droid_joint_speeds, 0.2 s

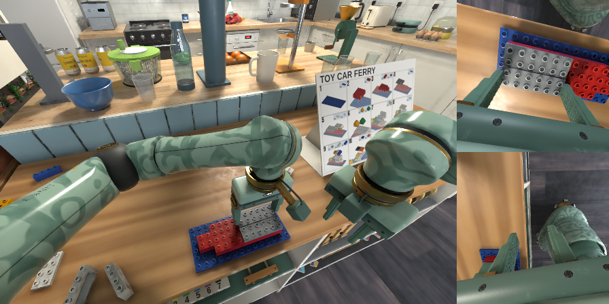R joints 104 49 -86 128 -126 113 -90, 423 -182 80, 0 0 -100, -75 -67 0, 45. L joints 86 10 -74 105 126 -136 -10, 440 -12 49, 0 0 -100, -48 88 0, 88. Torso joints 198. Base. Head 10 42. Camera 213 15 436, 73 13 -67, 17 -98 0

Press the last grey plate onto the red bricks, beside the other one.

[0.00, 0.00, 0.00, 0.00, 0.00, 0.00, 0.00, 0.59, -0.02, 0.02, 0.00, 0.02, -0.02, 0.01, -0.01, 0.29, 0.000, 0.000, 0.000, 0.00, 0.00, 0.00]
